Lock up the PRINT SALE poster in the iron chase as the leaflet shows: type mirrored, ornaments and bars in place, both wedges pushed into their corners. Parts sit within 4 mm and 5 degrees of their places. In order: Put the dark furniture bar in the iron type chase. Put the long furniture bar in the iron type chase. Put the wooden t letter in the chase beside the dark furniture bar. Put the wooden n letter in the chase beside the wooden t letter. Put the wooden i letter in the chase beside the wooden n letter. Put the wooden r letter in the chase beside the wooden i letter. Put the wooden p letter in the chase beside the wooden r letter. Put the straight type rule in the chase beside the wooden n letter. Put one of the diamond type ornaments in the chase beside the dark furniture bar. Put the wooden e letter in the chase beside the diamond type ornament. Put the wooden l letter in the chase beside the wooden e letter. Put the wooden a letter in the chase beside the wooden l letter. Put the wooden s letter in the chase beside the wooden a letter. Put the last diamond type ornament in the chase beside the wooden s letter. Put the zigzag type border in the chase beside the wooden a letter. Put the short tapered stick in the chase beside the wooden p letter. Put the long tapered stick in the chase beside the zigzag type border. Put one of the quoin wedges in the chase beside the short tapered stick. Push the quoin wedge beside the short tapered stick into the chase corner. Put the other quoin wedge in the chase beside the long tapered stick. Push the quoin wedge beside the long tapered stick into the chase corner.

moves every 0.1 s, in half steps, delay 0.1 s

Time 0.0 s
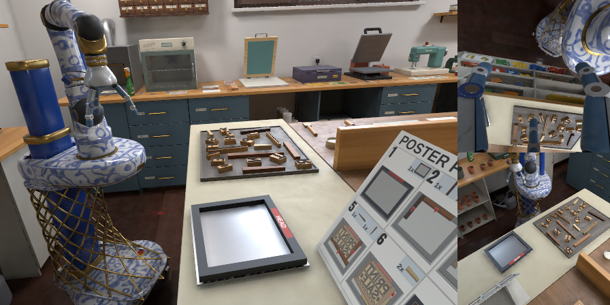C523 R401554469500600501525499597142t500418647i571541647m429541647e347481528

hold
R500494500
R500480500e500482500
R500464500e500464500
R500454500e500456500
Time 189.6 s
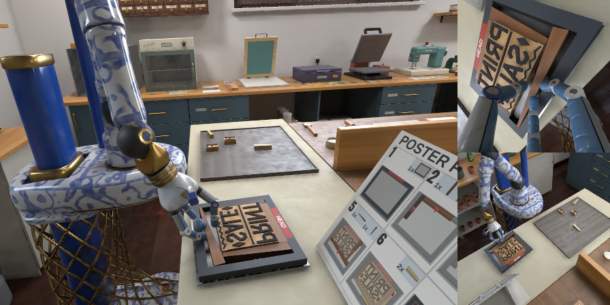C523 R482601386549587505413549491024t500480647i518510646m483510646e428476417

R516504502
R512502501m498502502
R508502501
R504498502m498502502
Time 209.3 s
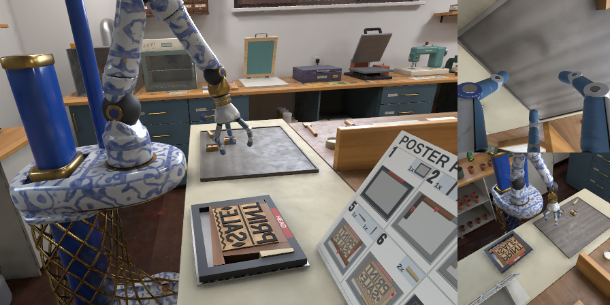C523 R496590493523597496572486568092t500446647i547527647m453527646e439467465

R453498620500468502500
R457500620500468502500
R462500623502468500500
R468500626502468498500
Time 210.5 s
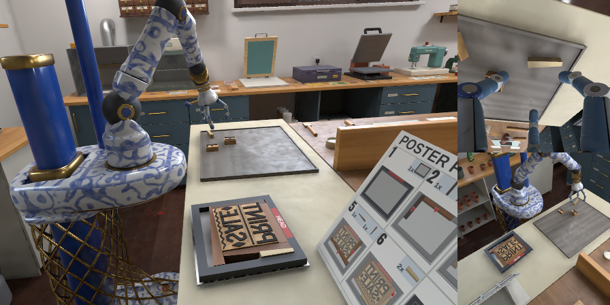C523 R476591565524597508517488598092t500446647i547527647m453527646e455481494

R495514525502494498500
R499508508
hold
hold
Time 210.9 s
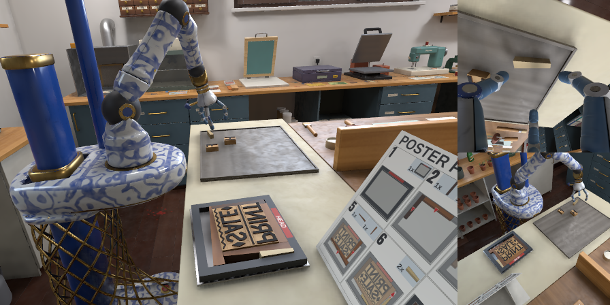C523 R475593568524597509514487598092t500446647i547527647m453527646e455483497

hold
R500500500
hold
R500508496
R499516494
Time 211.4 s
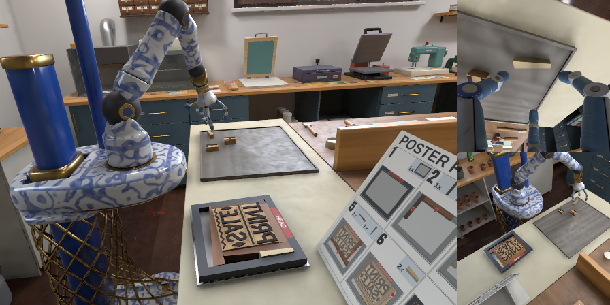C523 R475593568524597509514487598092t500446647i547527647m453527646e455483497

R500524496
R498528498
R498528498
R500524498t500503500i498498500m503499500
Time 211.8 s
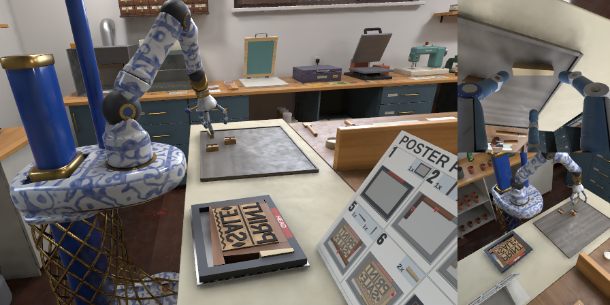C523 R475599567524597509514487598092t500446647i547527647m453527646e456485500

R500518500t500508500i493496500m508496500
R500510500t500512500i490494500m511494500
R500504500t500512500i490494500m510494500
Rt500501500i497498500m502499500
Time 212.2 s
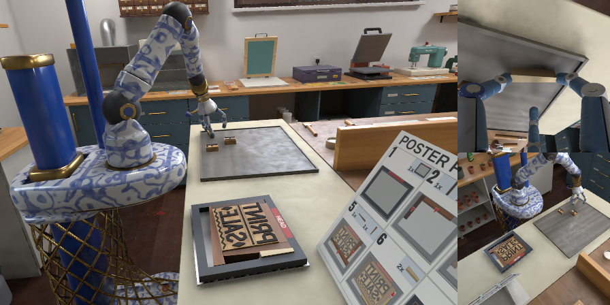C523 R475602567524597509514487598075t500454647i541525647m463522647e457486501

Rt500500499i498496499m500500499
Rm499501500
hold
Rt500503500
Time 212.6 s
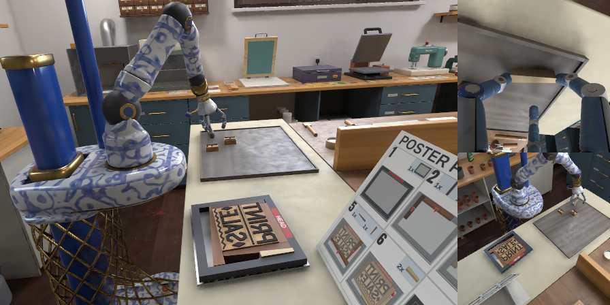C523 R475602567524597509514487598076t500452646i541524646m463522646e457486501

hold
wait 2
R500490500
R500480500
R502468500
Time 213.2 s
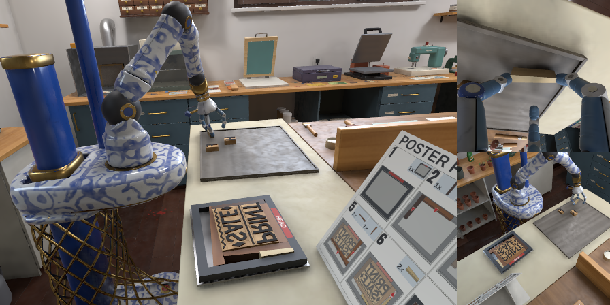C523 R475600567524597509514487598076t500452647i541524646m463522646e456485500

R502462498
R498468486500508502500
R500476468503518506500
R502482445507530507500
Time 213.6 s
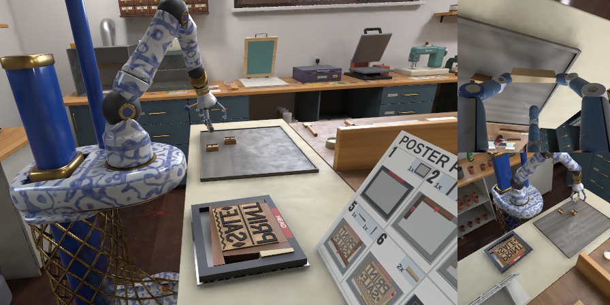C523 R475593564523597509520486597076t500452647i541524646m463522646e454481495

R501486421507542511500
R499490398508554513500
R501494379510566515500i498496500
R501496369510572517500
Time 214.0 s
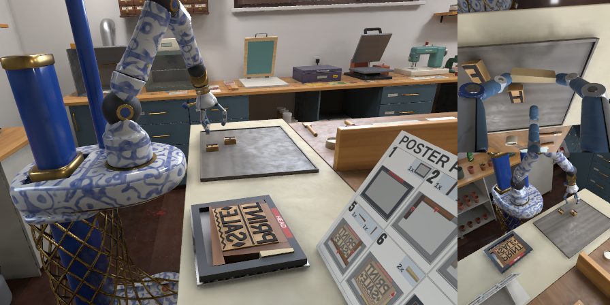C523 R475591544518598508556483581076t500452647i541524646m463522646e447473482

R503498367508574519500
R511498368504576520500
R521498369502580518500
R536498373502580516500
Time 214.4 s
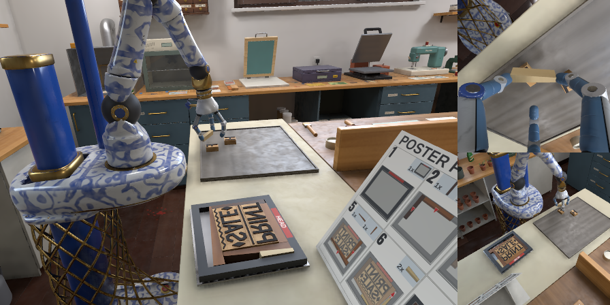C523 R477590516509599505592489537076t500452647i542524646m463522646e438467470

R544500374500578516500
R542500374498576516500
R534498371498572514500
R521498369495566513500
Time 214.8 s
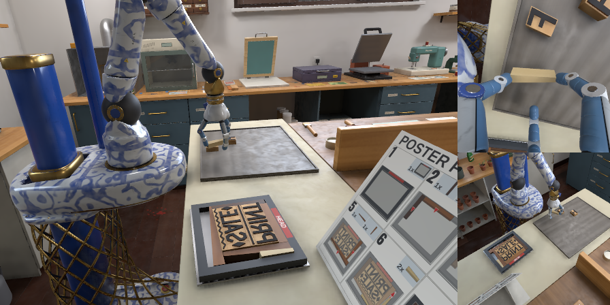C523 R486590489500600504598501482076t500452647i542524646m463522646e438466463

R511498368493564511500
R499498369493564511500
R489498368491562511500
R477498370489564509500
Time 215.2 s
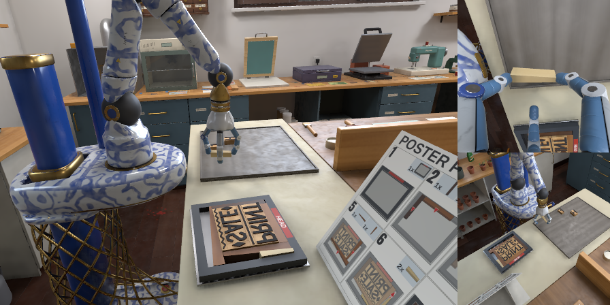C523 R486590461493600502579507439076t500452647i542524646m463522646e437466457

R467498371489566509500e495500470
R460498374487568512500
R460498374485570512500
R468498373483572512500
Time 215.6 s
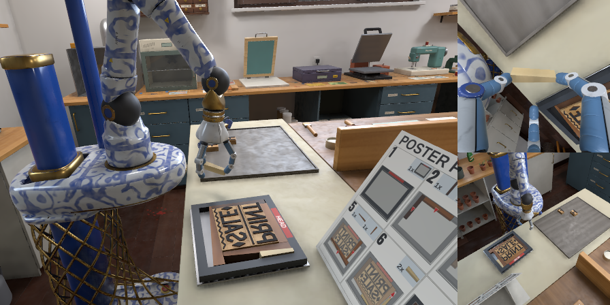C523 R478590434486599500539506408076t500452647i542524646m463522646e436466451

R478500372481572510500
R490500372481568510500
R497502382481564510500
R499506401483552508500
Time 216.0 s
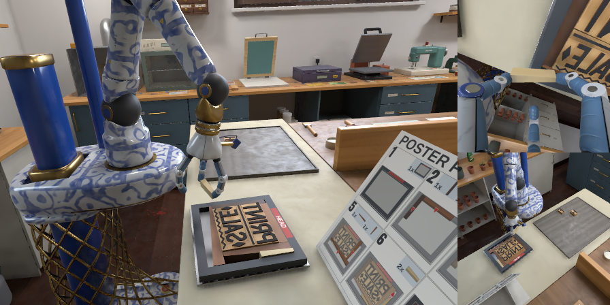C523 R475590408478598498489496401076t500452647i542524646m463522646e443470443

R499510424485540506500
R500512450488526503500
R501514472492514503500
R501510488
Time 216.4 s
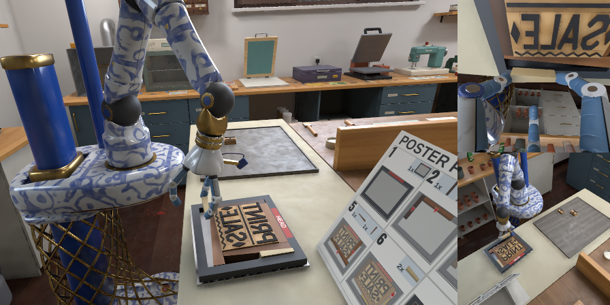C523 R475592397474597496468488406076t500452647i542524646m463522646e450474438

hold
hold
R500500500
hold
R500500498504500500500
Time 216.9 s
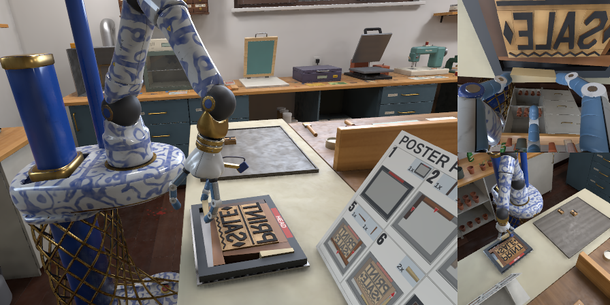C523 R475593396474597496468487406076t500452647i542524646m463522646e450474438

R498498496510500501500
R497500492517500504500
R497500490521500504500
R497500492516500502500
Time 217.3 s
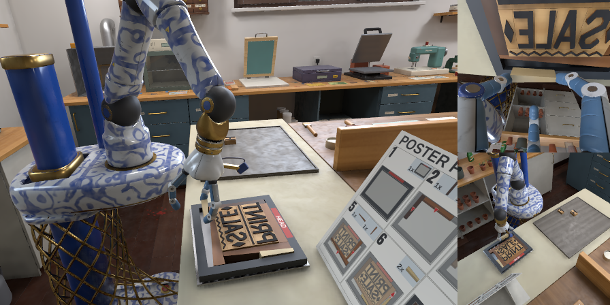C523 R475593395473596504468495405076t500452647i542524646m463522646e451476433

R498502496510500501500
R500510500e502508484
R500518498
R498522498
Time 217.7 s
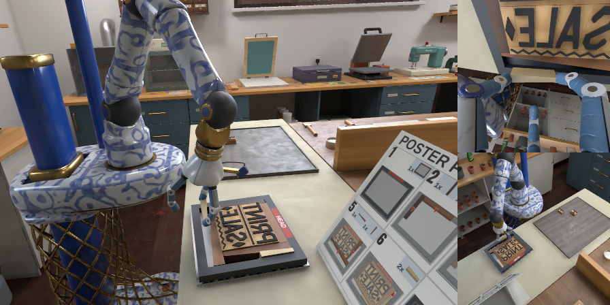C523 R475594395472595510468501405076t500452647i542524646m463522646e452478430

R500522500500500500500
R500516500
R500512500
R501512494496500498500
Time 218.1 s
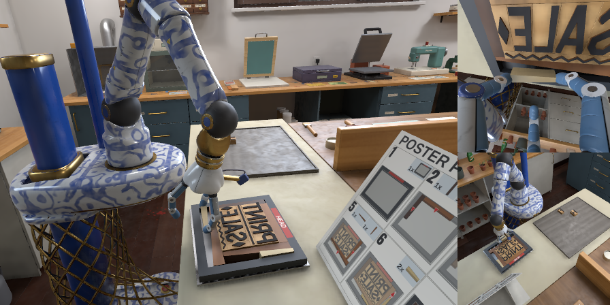C523 R474598395472595510468501405076t500452647i542524646m463522646e454480428

R502514486492500499500
R502512484486500498500
R502508486481500496500
R501504492483500496500
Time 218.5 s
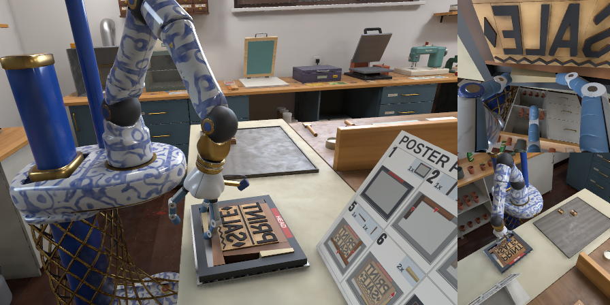C523 R475601392473596503468494406076t500452647i542524646m463522646e455480430

R501504494486500498500t500502500i498497500
Rt500501500i499499500
Rt500499500i501500500
Ri501501500m499501500
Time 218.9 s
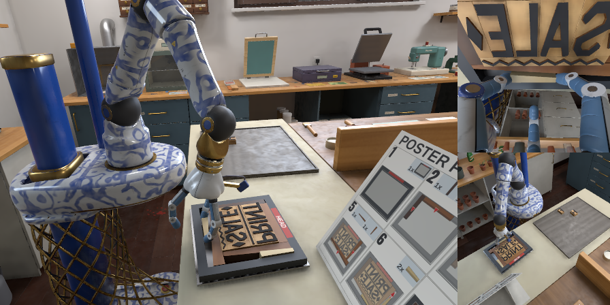C523 R475602390474597496467487406077t500452647i542524646m463522646e456479432

Rt500498500i502501500m498501500
Rt500498500i502501500m497502500
Rt500498500i502501500
Rt500499500i503501500
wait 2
R500496502492498499500
R500492504484498498500i503501500
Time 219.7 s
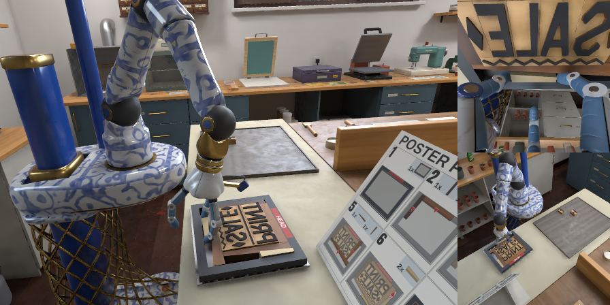C523 R475602390474597495468486406082t500449647i544526646m460524646e456479433

R499490508481500496500i502500500
R499490506483500496500i499499500m497501500
R500494498490500497500i498499500
R503498488m497501500
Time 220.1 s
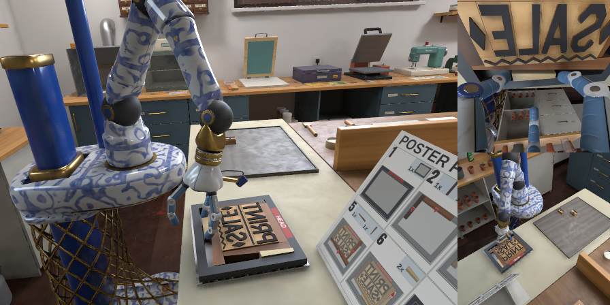C523 R475600391477596483468476409084t500449647i545526646m459524646e455476439

R503500475
R504500467
R507498459
R507500451
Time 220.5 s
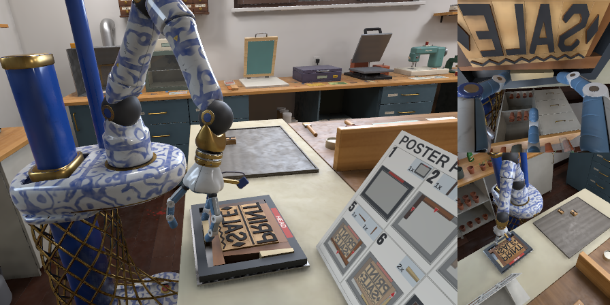C523 R476600385477596482467475409084t500449647i544525646m457525646e456478435

R506500449
R507500451
R507500459
R505500469
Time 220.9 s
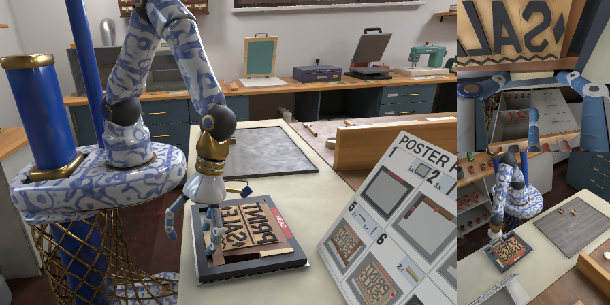C523 R477600375477596483467476409084t500449647i544525646m457525646e458481430

R504498479
R501498490
R502500496
R500500498
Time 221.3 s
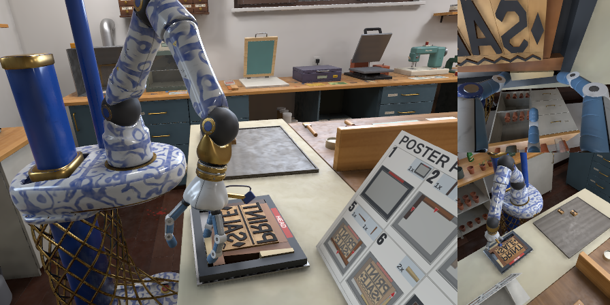C523 R478600371477596483467476409084t500449647i544525646m457525646e458482428

hold
hold
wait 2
R502500496
R501500492
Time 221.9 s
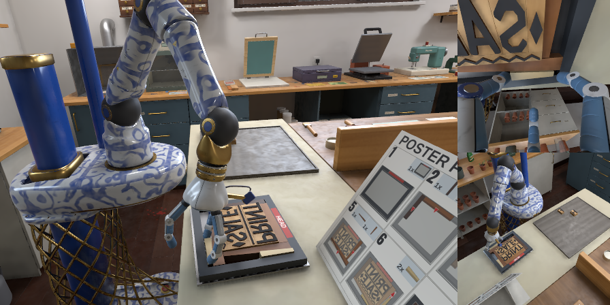C523 R478600371477596482467475409084t500449647i544525646m457525646e458483428

R501500490
R501500490
R501500490
R501500490
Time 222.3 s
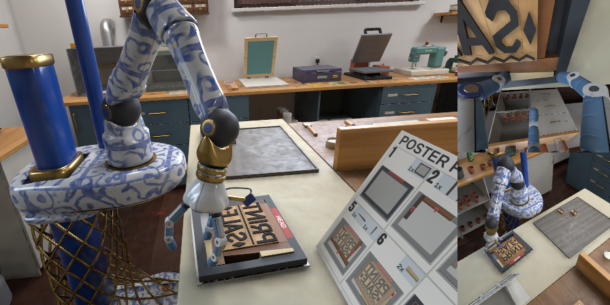C523 R478600369477596482467475409084t500449647i544525646m457525646e459483427

R501500492t500501500
R501500494
R500498498
R498498504
